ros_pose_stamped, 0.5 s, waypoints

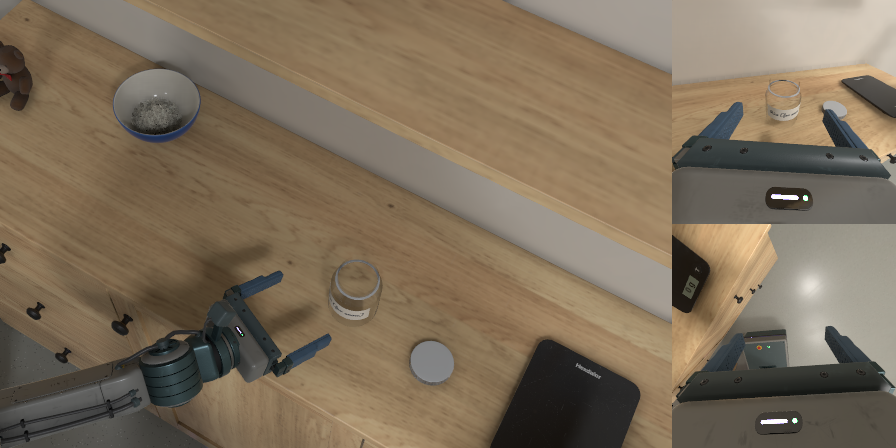R 725 -240 1084, 0 0 -100, 0 -100 0, 110. L 487 296 970, 90 35 -27, 36 -93 -1, 110. Camera 350 -170 2036, 18 48 -86, 96 -26 6
right_pose: {position: {x: 0.7250, y: -0.2400, z: 1.0841}, orientation: {x: 1.000, y: 0.000, z: 0.000, w: 0.000}}
right_gripper: {position: 0.1100}
left_pose: {position: {x: 0.4873, y: 0.2956, z: 0.9697}, orientation: {x: -0.783, y: -0.143, z: -0.594, w: 0.113}}
left_gripper: {position: 0.1097}

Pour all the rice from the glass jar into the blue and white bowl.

finished: true
